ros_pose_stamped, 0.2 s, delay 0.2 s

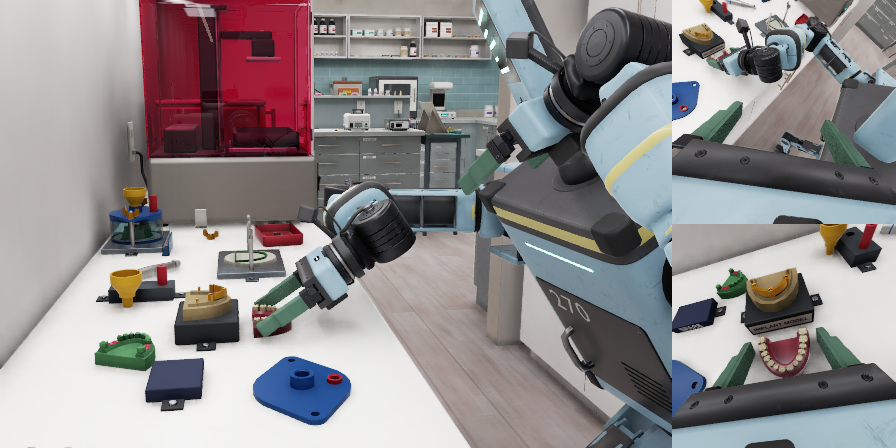R 612 -61 20, 82 -9 -56, -11 -99 -1, 86. L 348 119 241, 15 -77 -62, -92 -34 19, 110. Base. Camera 750 818 334, -26 -94 -20, -96 27 0
right_pose: {position: {x: 0.6122, y: -0.0614, z: 0.0198}, orientation: {x: 0.882, y: -0.051, z: 0.468, w: 0.024}}
right_gripper: {position: 0.0863}
left_pose: {position: {x: 0.3476, y: 0.1188, z: 0.2414}, orientation: {x: 0.761, y: -0.482, z: 0.300, w: 0.315}}
left_gripper: {position: 0.1100}
base: {forward: 0.0000, left: 0.0000, turn_left: 0.000}

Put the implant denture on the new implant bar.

right_gripper: {position: 0.0591}
left_pose: {position: {x: 0.3477, y: 0.1188, z: 0.2413}, orientation: {x: 0.761, y: -0.482, z: 0.299, w: 0.315}}
base: {forward: -0.0001, left: 0.0001, turn_left: 0.000}
